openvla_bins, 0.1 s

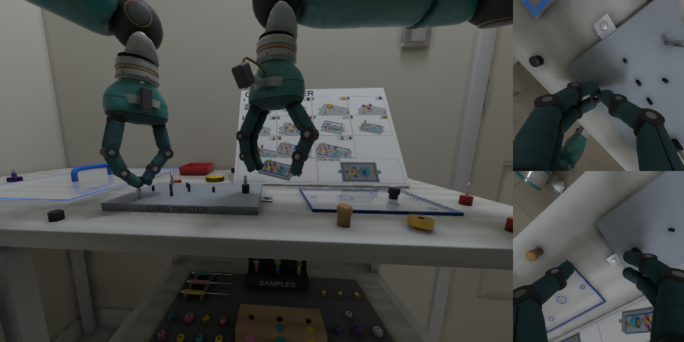R 29 -12 299, 0 99 16, -80 -10 59, 60, tips 0 -39 145, 12 38 147, -12 38 147. L -194 8 306, -4 100 9, 68 -4 74, 2, tips 0 10 146, 12 -9 147, -12 -9 147. Base. Head -11 9. Camera 110, 0 -99 -16

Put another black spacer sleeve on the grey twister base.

128 128 128 128 128 128 123 128 128 128 128 128 128 128 128 128 128 132 129 128 128 128 0 128 128 128 128 128 128 128 128 128 128 128 128 128 128
